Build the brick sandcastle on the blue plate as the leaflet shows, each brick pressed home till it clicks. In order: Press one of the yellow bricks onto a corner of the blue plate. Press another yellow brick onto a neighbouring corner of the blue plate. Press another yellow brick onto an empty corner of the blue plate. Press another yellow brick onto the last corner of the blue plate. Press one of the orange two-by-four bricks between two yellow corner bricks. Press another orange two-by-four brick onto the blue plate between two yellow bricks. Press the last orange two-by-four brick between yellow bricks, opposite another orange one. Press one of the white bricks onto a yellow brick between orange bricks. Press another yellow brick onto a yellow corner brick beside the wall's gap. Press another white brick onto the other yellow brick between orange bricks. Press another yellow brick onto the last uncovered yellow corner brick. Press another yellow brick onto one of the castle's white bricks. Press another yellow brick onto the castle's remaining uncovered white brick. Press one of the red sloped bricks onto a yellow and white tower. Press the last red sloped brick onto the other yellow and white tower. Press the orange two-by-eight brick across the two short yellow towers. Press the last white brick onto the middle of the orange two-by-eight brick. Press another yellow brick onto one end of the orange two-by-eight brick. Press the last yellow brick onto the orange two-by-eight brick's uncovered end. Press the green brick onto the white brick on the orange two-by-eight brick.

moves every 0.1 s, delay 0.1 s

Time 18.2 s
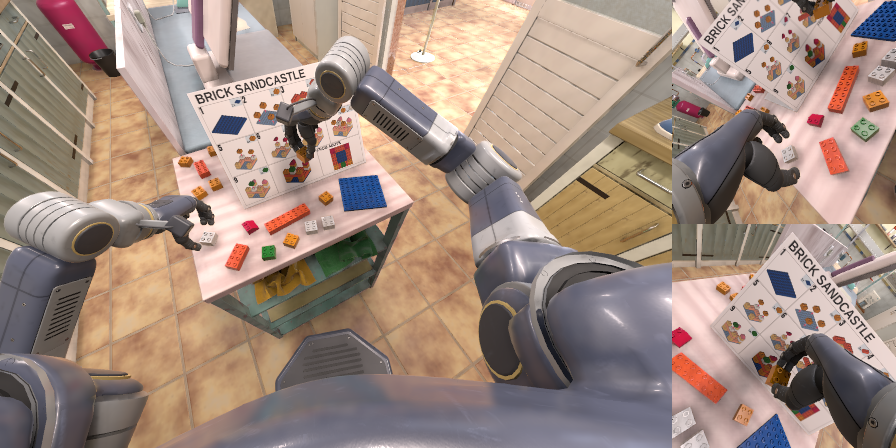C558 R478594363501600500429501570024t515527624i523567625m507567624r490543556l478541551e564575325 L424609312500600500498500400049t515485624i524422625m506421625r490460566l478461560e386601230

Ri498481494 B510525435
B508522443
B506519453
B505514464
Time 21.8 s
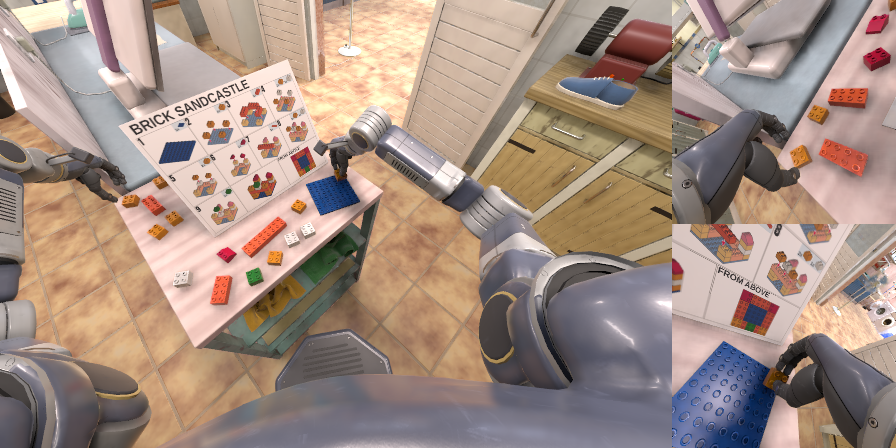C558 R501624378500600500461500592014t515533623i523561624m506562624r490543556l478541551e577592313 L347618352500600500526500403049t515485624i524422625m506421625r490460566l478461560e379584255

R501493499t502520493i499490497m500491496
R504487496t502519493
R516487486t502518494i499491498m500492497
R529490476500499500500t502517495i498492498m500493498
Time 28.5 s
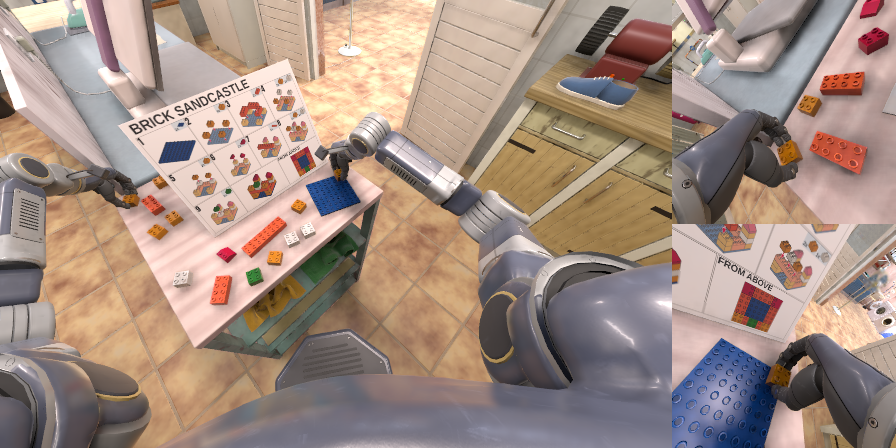C558 R501627378500600500461500592025t515526624i525566625m507567625r490543556l478541551e577594312 L347629352501600500523500403029t515476624i524431625m506431625r490460566l479461559e382589256

R502504503 Lt502479493i498509497m500508496r500500498l500500498
R501508499 Lt504464485i498515494m499515492r500500497
R501511498t505535486m498483493 Lt504462483i498519494m499518492l500500497
R502514498 L501498500t504462483i498522493m499520492r500500497
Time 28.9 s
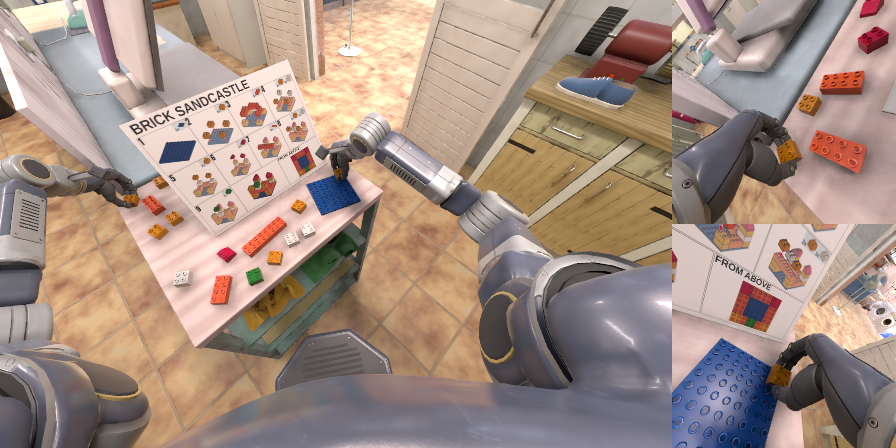C558 R502628379499600500461499592025t515526624i525566625m507566625r490543556l478541551e576594312 L347630352501600500523500403026t515473624i523432625m506432625r490460564l479460558e381588256

R502512498 L501494500r500500497l501499498
R502512498t505536485m500482492 L501489500l501499498
Rt505537484i497480493m500481492 L502484501m499520491r500500497l501499498
L501480501
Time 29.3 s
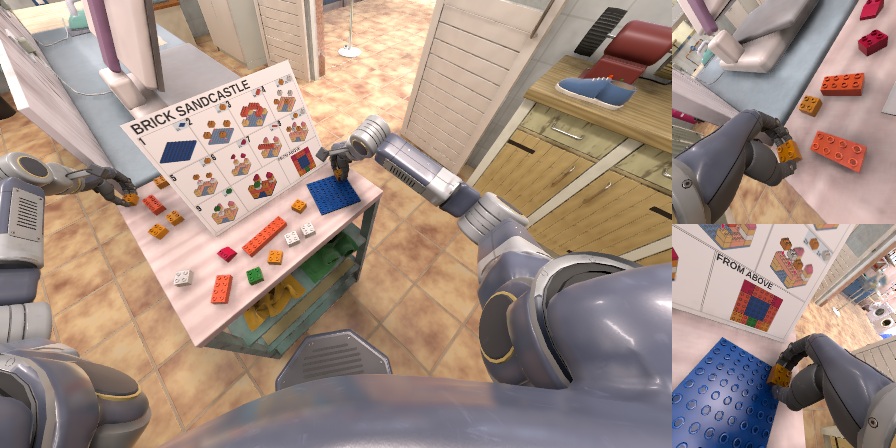C557 R502629380499600501461499592025t514526624i524566625m506567625r490543556l478541551e576595312 L347628353501600500523500403025t515473624i525433625m506432625r490460561l479460555e381588257

L501483500t505462483i496520493r500499497l500500498
L501490500
L501495500r500499498l500500498
hold
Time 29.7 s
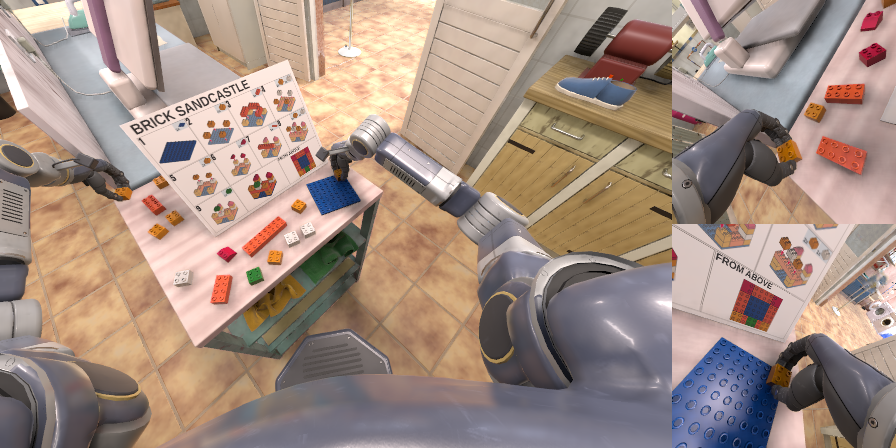C557 R502629380499600501461499592025t515526624i525566625m507566625r490543556l478541551e576595312 L347621353500600500523500403025t515473624i524433625m507433625r490459558l479459553e380585257

hold
Lt506462482r500499499l500499499
hold
hold
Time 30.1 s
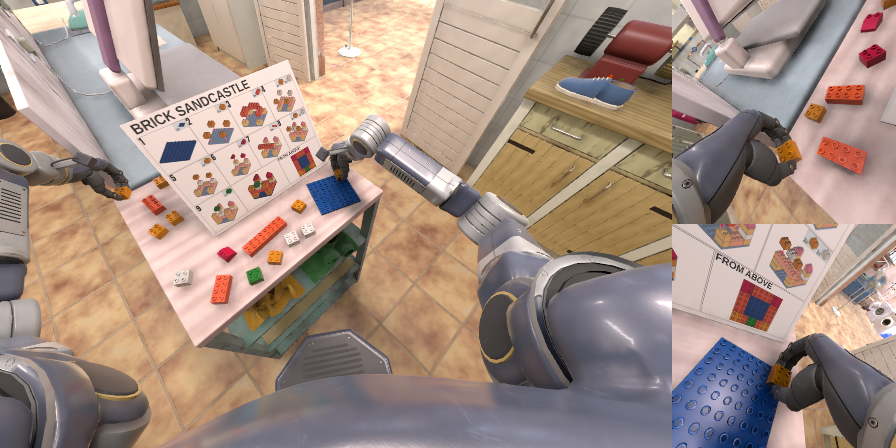C558 R502629380499600501461499592025t515526624i525566625m507566625r490543556l478541551e576595312 L347621353501600500523500403025t515473624i524433625m507433625r490458557l478459551e380585257

L501499501i497521492r499499499
hold
L501499501
hold
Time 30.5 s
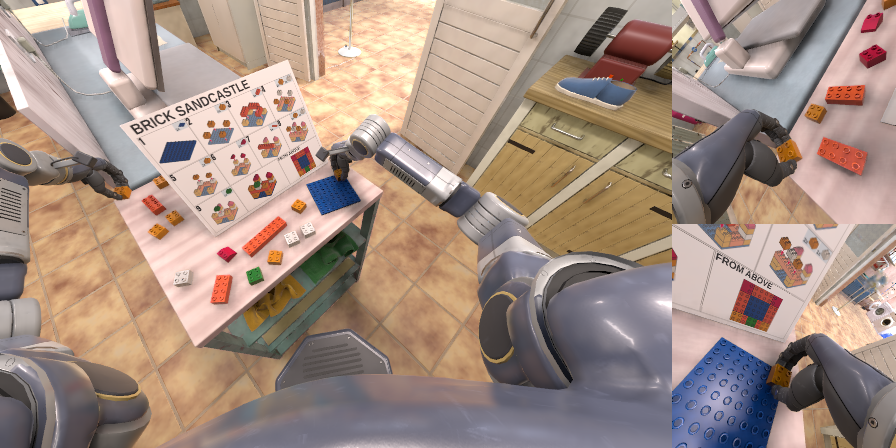C558 R502629380499600501461499592025t515526624i525566625m507566625r490543556l478541551e576595312 L347621353501600500523500403025t516473624i523433625m506433625r490457556l478458551e380585257

hold
R501507498t502520494i498490497m499490496 L502497493500502501500
R501502499500500500500t500501500i500499500m500499500e502498501 L505493484500504501500
R501501499t500499500i500501500m500501500 L510487471500506500500
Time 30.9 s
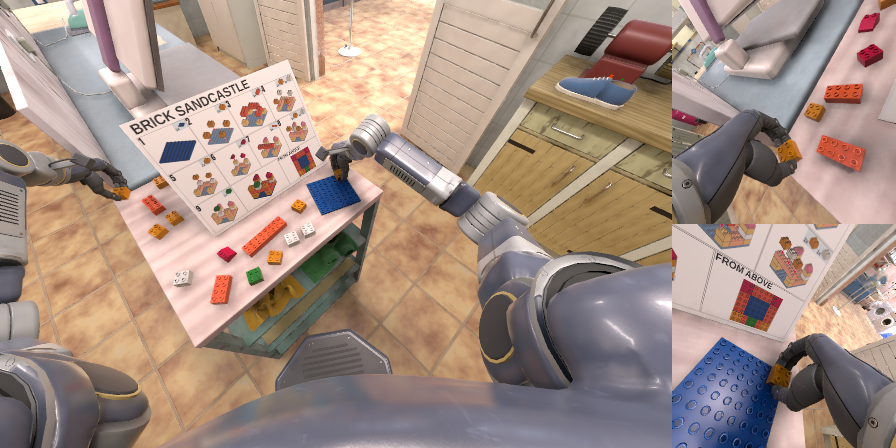C558 R502628379499600500461499592026t514525624i525566625m506566625r490543556l478541551e576595312 L347620351500600500521500402025t516473624i523433625m506433625r490457556l478458551e380585256

Rt500498500i500503500m500503500 L516482460500509500500e495506466
Rt500498500i500504500m500504500 L524480456500511500500e497506463
R501499498t500493500i500508500m500508500r500499502l500499501 L530480457500512499500e500508466
R501493499t501492500i499508500m500507500r500496503l501497503 L536482461500512499500e503509470
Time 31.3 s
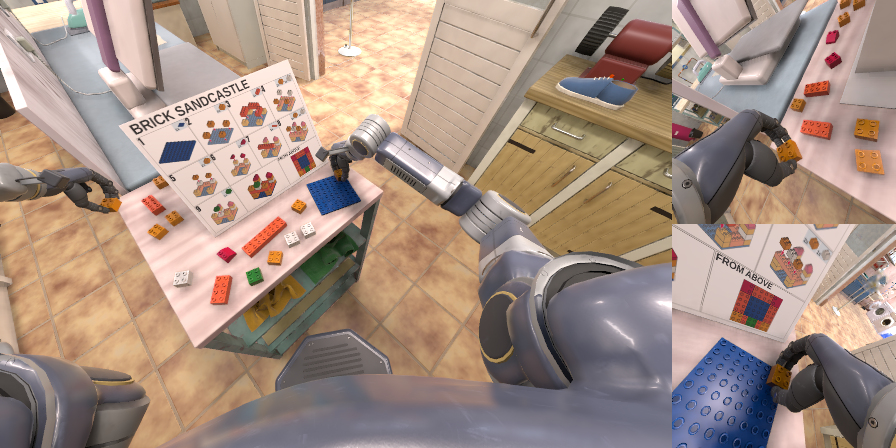C558 R502628379499600501461499592032t514522624i525569625m507570625r490543556l478541551e577594312 L355613334499600501508501400025t516473624i523433625m506433625r490457556l478458551e378588241

R502484498t501495500i499505500r500499505l500498505 L541483464499512499500e504508475
R509474492t500499500r500499503l500499503 L546485468499512499500e504507480
R519469485t500499500i500503500m500503500r500501505l500500502 L549486473499512499500e505508484
R530475477l501500502 L551488478499512500500e504506490
